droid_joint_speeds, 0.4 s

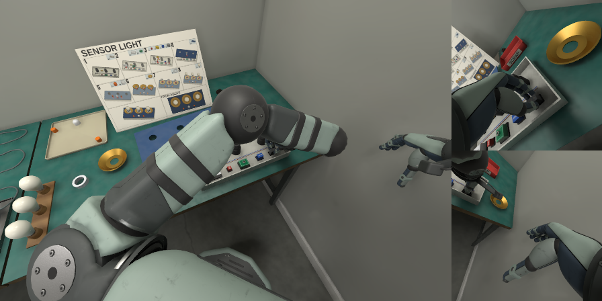R joints 163 -12 -34 121 -42 -12 -15, 470 -255 192, 0 0 -100, 97 23 0, 81, tips 13 -10 103, 18 89 104, 3 90 105, -11 90 102. L joints 115 -21 47 69 77 -14 41, 540 9 27, 0 0 -100, -66 -76 0, 10, tips 12 -26 105, 20 -49 105, 5 -49 105, -9 -36 47. Torso joints 623. Base. Head 22 54. Camera 121 26 546, 54 22 -81, 37 -93 0

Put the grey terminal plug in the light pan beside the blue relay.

[0.00, 0.00, 0.00, 0.00, 0.00, 0.00, 0.00, 0.00, 0.000, 0.000, 0.000, 0.000, 0.000, 0.000, 0.000, 0.000, 0.000, 0.000, 0.000, 0.000, 0.00, 0.00, 0.00, 0.00, 0.00, 0.00, 0.00, 0.78, -0.001, 0.015, 0.001, 0.000, -0.015, 0.000, 0.000, -0.013, 0.000, 0.000, 0.000, 0.000, 0.000, 0.000, 0.000, 0.000, 0.00, 0.00]
